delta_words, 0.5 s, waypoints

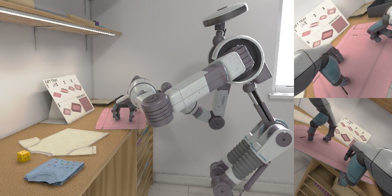R -51 407 1719, -38 92 -1, -92 -38 -2, 26, tips 23 26 135, 25 89 135, 8 55 93. L -140 400 1555, -1 100 2, 88 2 -47, 70, tips 22 -13 153, 29 -104 154, 6 -103 154. Base. Camera 428, 0 17 98, 100 0 0

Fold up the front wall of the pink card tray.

R left 21 up 13 near 1 tipright 5 close 4t502504496i500500500m500500500 L right 1 down 10 near 1 tipnear 1 tipright 1 open 2t499503501i501501501m500500500 B500500500
